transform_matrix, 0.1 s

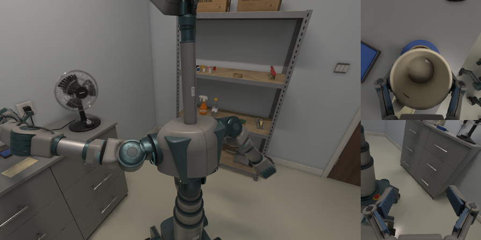R 280 -285 201, 16 96 -23, 94 -8 34, 96. L 575 634 339, 42 -20 -88, -43 -90 0, 77. Base. Camera -464 306 893, 77 -41 -48, -46 -89 1
right matrix: -0.305 0.938 0.162 0.280 0.273 -0.077 0.959 -0.285 0.912 0.337 -0.232 0.201; gripper: 0.096
left matrix: 0.797 -0.430 0.425 0.575 -0.382 -0.903 -0.198 0.634 0.468 -0.005 -0.884 0.339; gripper: 0.077
base: 0.000 0.000 0.000

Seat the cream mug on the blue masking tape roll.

right matrix: -0.306 0.938 0.162 0.280 0.272 -0.077 0.959 -0.285 0.913 0.337 -0.231 0.201
left matrix: 0.796 -0.430 0.425 0.580 -0.383 -0.903 -0.196 0.632 0.469 -0.006 -0.883 0.341; gripper: 0.068
